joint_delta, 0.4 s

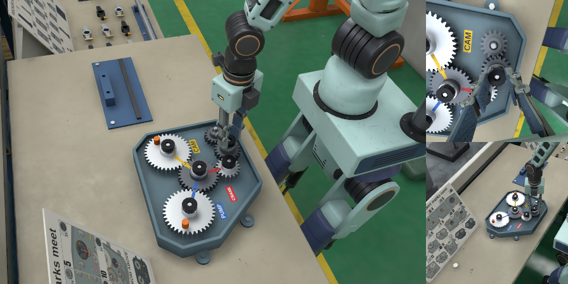R joints -12 9 -20 145 6 26 -127, 299 -32 101, 0 0 -100, -91 -41 1, 31. Torso joints 405. Base. Camera 605 551 828, -27 -60 -75, -94 34 7

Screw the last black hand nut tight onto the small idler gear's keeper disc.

R500500500500500500500515
